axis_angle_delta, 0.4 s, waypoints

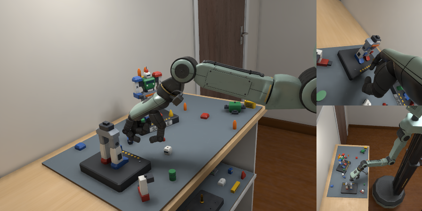R 570 212 80, 4 3 -100, 87 49 5, 14, tips 23 33 129, 23 80 131, 8 52 89, -13 48 79. Base. Camera 68 724 476, 60 -71 -36, -78 -62 -8

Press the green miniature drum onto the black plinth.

position: -0.3 0.0 0.2; rotation: -0.02 -1.00 -0.08 0.3; gripper: 1.4; thumb: 0.0 0.0 0.0; middle: 0.0 0.0 0.0; ring: 0.0 0.0 0.0
base: -6.7 0.0 -0.1
